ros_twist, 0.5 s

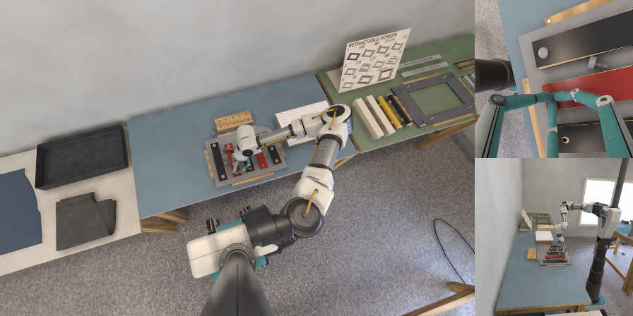R 359 -125 42, -22 22 -95, 67 -68 -31, 5, tips 0 -11 198, 7 3 197, -8 2 197. Base. Camera 28 -28 1139, 34 -10 -93, -30 -95 0

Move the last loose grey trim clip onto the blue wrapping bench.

twist: {linear: {x: 0.078, y: 0.033, z: 0.031}, angular: {x: -0.14, y: -0.47, z: 0.24}}
gripper: {position: 0.031}
thumb: {thumb_x: 0.000, thumb_y: -0.007, thumb_z: 0.002}
index: {index_x: 0.008, index_y: 0.004, index_z: 0.001}
middle: {middle_x: -0.008, middle_y: 0.005, middle_z: 0.002}
cmd_vel: {linear: {x: 0.001, y: 0.000}, angular: {z: 0.000}}
